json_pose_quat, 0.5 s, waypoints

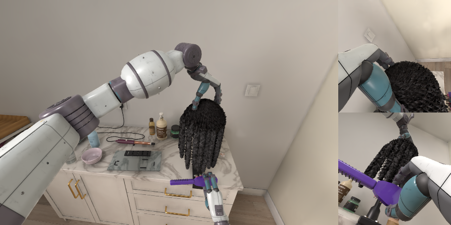R 643 -131 87, 97 17 -19, 19 2 98, 53, tips 21 20 153, 30 93 155, 5 93 155. L 785 -110 461, 0 0 -100, -57 82 0, 119, tips 22 13 150, 30 -128 154, 6 -130 154. Base. Head 6 29. Camera 151 8 750, 87 9 -48, 10 -100 0
{"right": {"position": [0.643, -0.131, 0.087], "rotation": [0.404, 0.499, 0.590, 0.490], "gripper": 0.053, "thumb": [0.021, 0.020, 0.153], "index": [0.030, 0.093, 0.155], "middle": [0.005, 0.093, 0.155]}, "left": {"position": [0.785, -0.110, 0.461], "rotation": [0.001, -0.297, 0.955, 0.001], "gripper": 0.119, "thumb": [0.022, 0.013, 0.150], "index": [0.030, -0.128, 0.154], "middle": [0.006, -0.130, 0.154]}, "base": [0.000, 0.000, 0.000], "head": [0.098, 0.498]}

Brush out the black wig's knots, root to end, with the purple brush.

{"right": {"position": [0.609, -0.132, 0.192], "rotation": [0.404, 0.499, 0.589, 0.491], "gripper": 0.038, "thumb": [0.026, 0.070, 0.137], "index": [0.029, 0.058, 0.145], "middle": [0.006, 0.073, 0.149]}, "left": {"position": [0.786, -0.107, 0.451], "rotation": [0.002, -0.359, 0.933, 0.002], "gripper": 0.107, "thumb": [0.025, 0.009, 0.152], "index": [0.029, -0.112, 0.157], "middle": [0.006, -0.128, 0.155]}}
